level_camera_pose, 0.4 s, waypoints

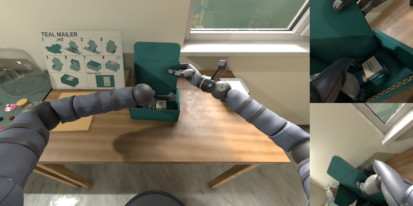R 69 335 489, -100 0 6, 6 0 100, 3, tips 15 38 123, 20 56 125, 4 57 124, -12 57 121, -28 56 109. L -18 504 417, 1 100 2, -6 2 -100, 76, tips 14 -1 124, 23 -92 125, 6 -93 125, -10 -41 66, -22 -40 59. Base. Head 0 49. Camera 1301, 0 75 66, 100 0 0
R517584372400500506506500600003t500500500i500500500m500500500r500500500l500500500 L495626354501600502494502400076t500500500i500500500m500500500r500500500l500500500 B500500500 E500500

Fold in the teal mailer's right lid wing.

R517584373400500506506500600000t503528487i499480491m501493497r500497499l500499500 L495618353500600504495504400055t501485500i500512500m500512500
